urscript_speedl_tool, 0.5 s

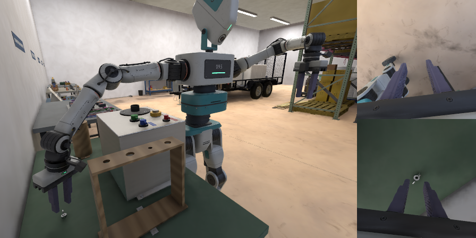R -433 459 490, -20 98 7, -34 0 -94, 34. L 635 133 838, 0 100 0, 26 0 -96, 47. Base. Camera 522, 0 28 96, 100 2 0

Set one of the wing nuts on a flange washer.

speedl(in_tool([0.003, 0.000, 0.031, 0.00, 0.00, 0.00]), a=5) # right
rq_move(188) # right
speedl(in_tool([0.000, 0.000, 0.000, 0.00, 0.00, 0.00]), a=5) # left
rq_move(162) # left
set_base([0.000, 0.000, 0.000])
